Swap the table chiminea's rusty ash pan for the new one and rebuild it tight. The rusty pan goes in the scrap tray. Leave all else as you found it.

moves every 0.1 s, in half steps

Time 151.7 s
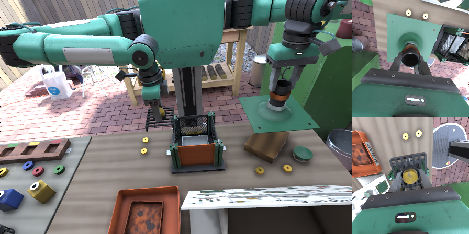C541 R480600361500600500499500600048e389535376 L573584359499600500400499501043e653543405

R604496485e602492443
R594502487e595502453
R580508488e581508464
R552522492e553516478
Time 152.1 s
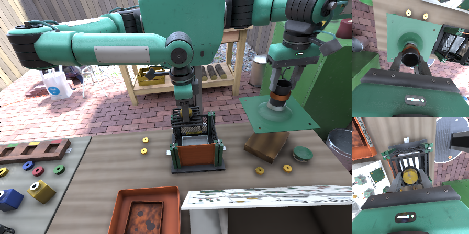C541 R502601358500600500499500600048e409534365 L573584359499600500400499501043e653543405

R526540497e532528485
R506564500500502500500e514536490
R498580500
R496582502
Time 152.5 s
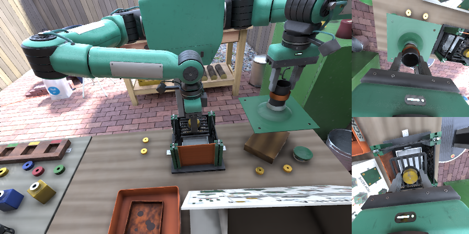C541 R505615357500600500500500600048e414542363 L573584359499600500400499501043e653543405

R498570502
R498554504
R498534504
R498514502
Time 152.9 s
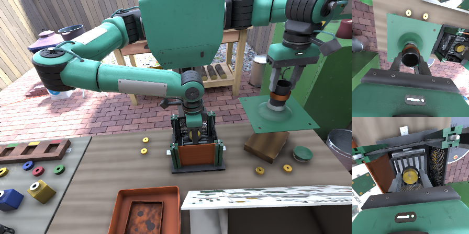C541 R506628357500600500500500600048e415549362 L573584359499600500400499501043e653543405

hold
hold
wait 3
R496496504
hold
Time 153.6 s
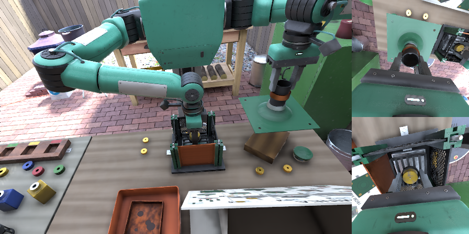C541 R505628357500600500500500600048e415550362 L573584359499600500400499501043e653543405

hold
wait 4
R498508502500502500500
R498520502500506500500
R498524502
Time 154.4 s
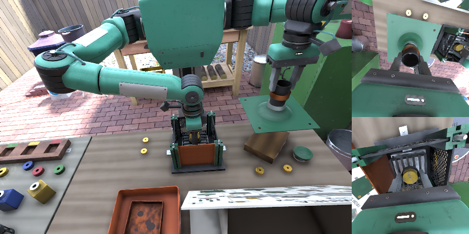C541 R505631357500600500502500600048e416551362 L573584359499600500400499501043e653543405

R498518502
R498506502498500498500
hold
hold
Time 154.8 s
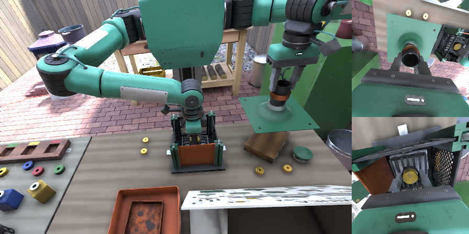C541 R505634357500600500503500600048e415553362 L573584359499600500400499501043e653543405

R498496504
R498498504
R498506502
R498512502
R498512504
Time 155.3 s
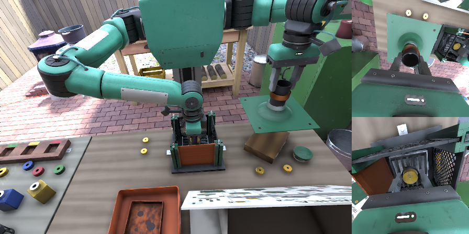C541 R505636357500600500503500600048e415554362 L573584359499600500400499501043e653543405

R498510504
R498504502
hold
hold
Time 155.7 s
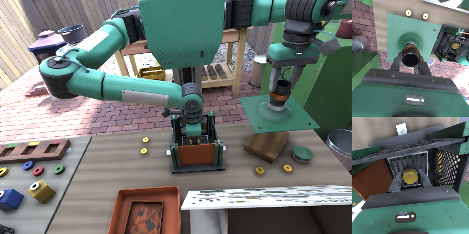C541 R505637357500600500503500600048e416555362 L573584359499600500400499501043e653543405

R498500502500500500517
R498498502
hold
hold
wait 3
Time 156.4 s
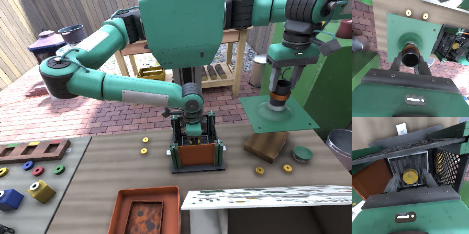C541 R505637357500600500503500600065e416555362 L573584359499600500400499501043e653543405

R498486502
R498470502 L498492502
R498448502e498468500 L498484504
R498430504e498456500 L498476504e498488498
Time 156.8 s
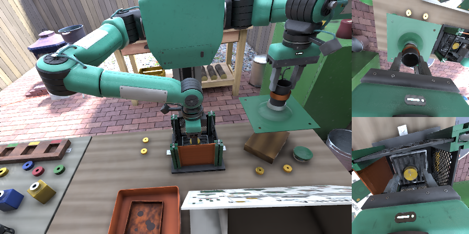C541 R505631357500600500503500600065e415551362 L573583359499600500400499501043e653543405

R498416504 L498470504e496490496
R498412504 L494468502e490488490
R496420504500496500500 L476468501
R488440508500490500500 L456474501
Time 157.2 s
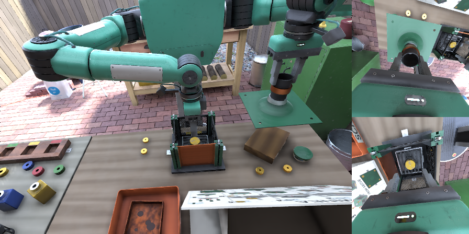C541 R505613357500600500502500600065e413541363 L571578359499600500400499501043e652540403

R464460513500482500500 L432486500
R441476520500472500500 L414496499
R427488528500466500500 L400502501
R423496532500464500500 L396506503
